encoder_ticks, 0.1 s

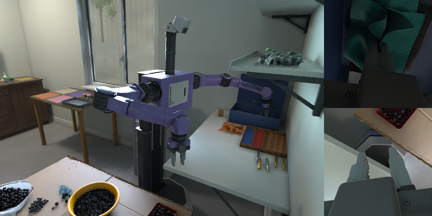R joints 149 79 20 129 -63 -89 102, 383 -327 111, 0 1 -100, -55 -84 -1, 33. L joints 92 71 66 45 -68 -72 6, 486 754 79, 10 31 -94, 16 -94 -29, 3. Torso joints 750. Base. Camera 842 -967 651, -62 71 -33, 75 67 2
3739,2945,2275,3510,1326,1038,3214,33,3092,2852,2797,2559,1275,1227,2116,3,750,0,0,2048

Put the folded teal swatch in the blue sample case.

3739,2945,2275,3510,1326,1039,3214,33,3074,2837,2793,2550,1298,1229,2122,5,750,0,0,2048
